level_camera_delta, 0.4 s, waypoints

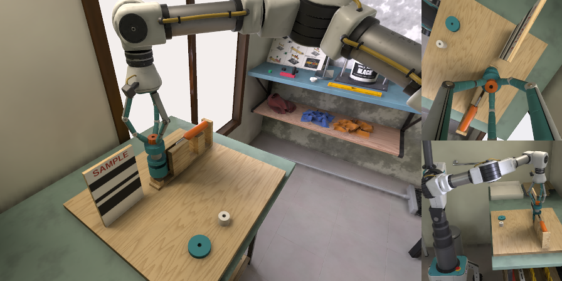R -157 362 528, 0 100 0, -80 0 61, 26, tips 0 -20 198, 16 9 199, -17 10 198. Base. Camera 554, 0 57 82, 100 -1 0

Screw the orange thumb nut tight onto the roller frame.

R502500502500619500486t500510497i484492494m515491495 B500500500
